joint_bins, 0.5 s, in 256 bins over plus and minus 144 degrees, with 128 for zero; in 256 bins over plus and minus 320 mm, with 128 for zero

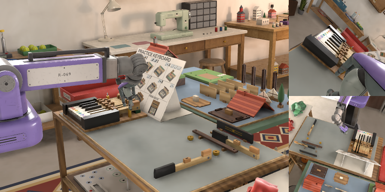R joints -2 87 31 37 -86 -97, 552 124 134, 7 -1 -100, -8 100 -1, 19, tips 15 21 122, 15 74 123, 6 36 87, -8 32 78, -18 32 70. Torso joints 687. Base. Camera -86 -1384 714, 41 86 -31, 90 -44 -4

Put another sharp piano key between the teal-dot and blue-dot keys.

141 128 120 127 135 140 52 128 128 128 128 128 128 128 128 128 128 128 128 128 128 128 128 128 128 128
